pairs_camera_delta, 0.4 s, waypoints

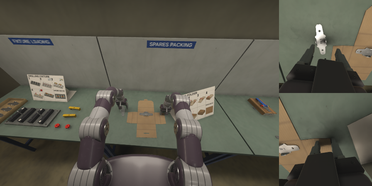R 241 213 959, -8 72 69, 100 7 5, 40. L -162 142 940, 4 64 77, 99 7 -12, 71. Base. Camera 1696, 0 -72 -70

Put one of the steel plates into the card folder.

R: position x=+0 y=+0 z=+0 | L: position x=-17 y=-2 z=+1 rotation rx=-1.2 ry=-6.2 rz=-3.7 | base forward=+0 left=+0 turn_left=+0.0
